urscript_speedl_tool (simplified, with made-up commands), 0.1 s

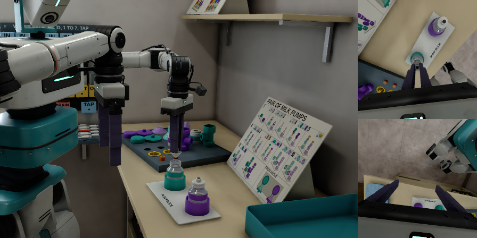R -155 302 861, 0 100 0, -35 0 94, 128. L 4 388 1151, 0 100 0, -47 0 -88, 15. Base. Camera 529, 1 25 97, 100 -3 0

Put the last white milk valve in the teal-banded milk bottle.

right: speedl(in_tool([0.000, 0.000, 0.000, 0.00, 0.00, 0.00]), a=5)
right: rq_move(0)
left: speedl(in_tool([0.001, 0.001, 0.055, 0.00, 0.00, 0.00]), a=5)
left: rq_move(236)
set_base([0.000, 0.000, 0.00])
